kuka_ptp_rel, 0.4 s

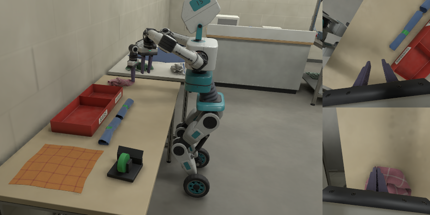R joints 103 16 -122 67 114 -70 51, 569 -131 23, 0 0 -100, 15 99 0, 2. L joints 130 46 -109 114 114 -87 19, 402 190 208, 9 0 -100, 70 71 6, 40. Torso joints 295. Base. Camera 43 1951 770, 12 -90 -42, -99 -16 5

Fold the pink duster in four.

R: PTP_REL {A1 5.60, A2 2.95, A3 -1.71, A4 13.07, A5 0.03, A6 2.25, A7 6.82}
R: GRIP(3.1)
L: PTP_REL {A1 0.01, A2 -0.05, A3 0.01, A4 -0.10, A5 0.04, A6 -0.04, A7 -0.04}
